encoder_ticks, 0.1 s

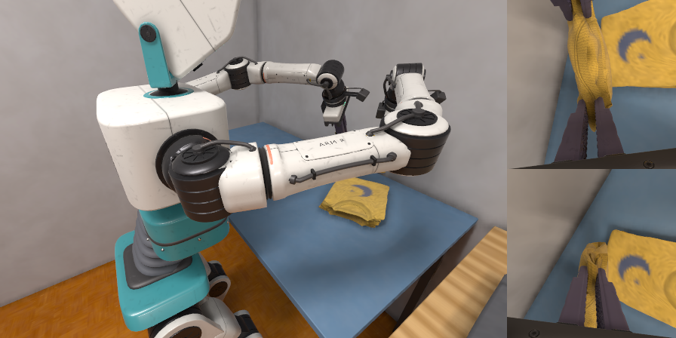R joints 96 27 -85 62 -92 69 97, 700 -138 237, 44 26 -86, -76 -41 -51, 12. L joints 105 -1 -97 63 -105 82 2, 635 -19 239, 52 11 -85, -75 -41 -52, 11. Torso joints 330. Base. Camera -34 -520 555, 44 75 -50, 85 -52 -4
3144,2350,1085,2751,1006,2835,3155,12,3240,2032,943,2765,857,2984,2067,11,330,0,0,2048

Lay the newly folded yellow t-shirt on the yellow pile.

3134,2337,1085,2715,991,2802,3153,7,3228,2011,933,2711,836,2948,2023,7,330,0,0,2048
